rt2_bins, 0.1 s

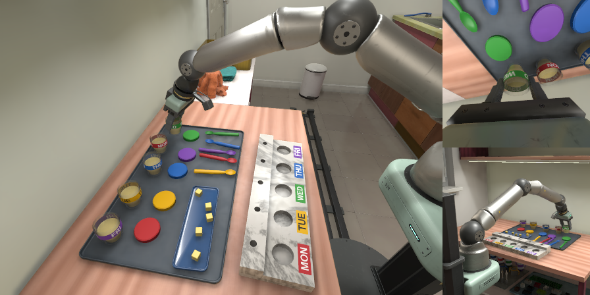R 792 -174 79, 39 -11 -91, 26 96 0, 52. Base. Camera 549 442 491, 10 -77 -63, -99 -13 1

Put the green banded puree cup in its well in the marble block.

0 113 137 132 128 128 131 143 128 128 128
